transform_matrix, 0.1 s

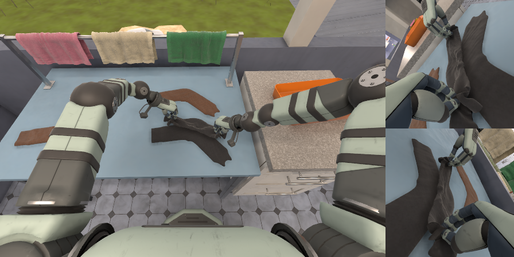R 497 -121 861, 0 0 -100, 74 67 0, 0, tips 13 40 101, 19 49 106, 5 49 106, -10 43 102. L 583 103 860, 1 0 -100, -13 99 -1, 0, tips 16 -42 101, 18 -53 107, 4 -45 105, -10 -41 102. Base. Head 0 57. Camera 126 0 1478, 54 0 -84, 0 -100 0
right matrix: -0.667 0.745 -0.004 0.497 0.745 0.667 0.004 -0.121 0.006 0.000 -1.000 0.861; gripper: 0.000; thumb: 0.013 0.040 0.101; index: 0.019 0.049 0.106; middle: 0.005 0.049 0.106; ring: -0.010 0.043 0.102
left matrix: -0.992 -0.126 0.006 0.583 -0.126 0.992 -0.005 0.103 -0.005 -0.005 -1.000 0.860; gripper: 0.000; thumb: 0.016 -0.042 0.101; index: 0.018 -0.053 0.107; middle: 0.004 -0.045 0.105; ring: -0.010 -0.041 0.102
base: 0.000 0.000 0.000
head: 0.000 1.000

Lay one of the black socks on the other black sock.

right matrix: -0.668 0.745 -0.003 0.486 0.745 0.668 0.003 -0.117 0.005 0.000 -1.000 0.848; thumb: 0.017 0.065 0.085; index: 0.017 0.027 0.095; middle: 0.004 0.035 0.099
left matrix: -0.992 -0.127 0.006 0.571 -0.127 0.992 -0.004 0.106 -0.006 -0.004 -1.000 0.848; thumb: 0.018 -0.066 0.085; index: 0.016 -0.025 0.094; middle: 0.004 -0.035 0.100
